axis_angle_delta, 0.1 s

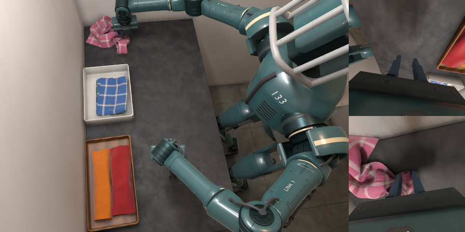R 542 -548 19, 2 -13 -99, -100 -5 -1, 26. L 426 104 143, -17 -26 -95, 98 -16 -13, 31. Camera 511 372 1063, -12 -40 -91, -99 15 6

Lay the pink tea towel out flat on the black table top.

right position: 0.0 0.0 0.0; gripper: 1.6
left position: 0.0 0.0 0.0
